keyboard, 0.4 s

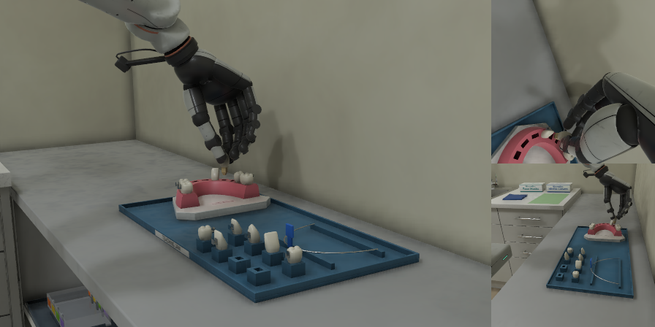R -43 201 1182, 23 93 -27, 57 10 81, 6, tips 21 50 177, 30 83 179, 6 71 178, -18 72 173, -39 75 155. Base. Camera 1159, 0 19 98, 100 2 0

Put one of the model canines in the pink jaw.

> a1 f9 s1 q1 x6
